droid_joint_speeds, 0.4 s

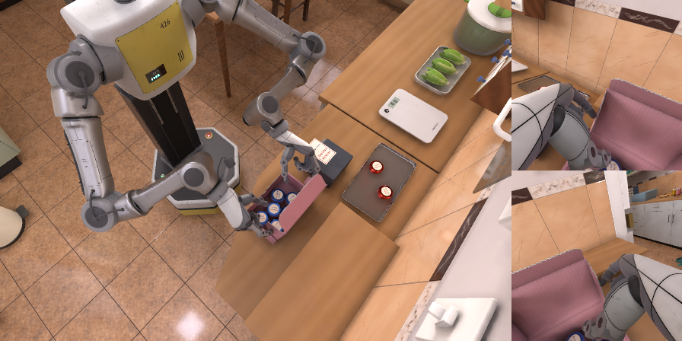R joints 33 38 -40 122 7 -77 117, 680 -132 139, 47 60 -64, 79 -62 0, 39, tips 13 17 134, 16 97 131, 7 47 79, -11 43 71. L joints 56 37 -68 117 6 -84 145, 678 12 141, 49 -58 -64, -77 -64 -1, 37, tips 13 -16 134, 17 -92 133, 6 -47 79, -11 -43 71. Torso joints 739. Base. Camera 806 -311 896, -29 31 -90, 74 67 -1

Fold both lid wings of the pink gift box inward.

[-0.09, 0.41, 0.13, 0.02, 0.62, 0.64, -0.41, 0.55, -0.002, -0.007, 0.000, -0.001, -0.011, 0.008, 0.000, 0.000, 0.000, 0.000, 0.000, 0.000, -0.11, 0.41, 0.08, 0.12, 0.19, 0.76, -0.35, 0.52, -0.004, 0.012, 0.000, 0.000, -0.005, 0.007, 0.000, 0.000, 0.000, 0.000, 0.000, 0.000, 0.001, 0.000, 0.000, 0.000]
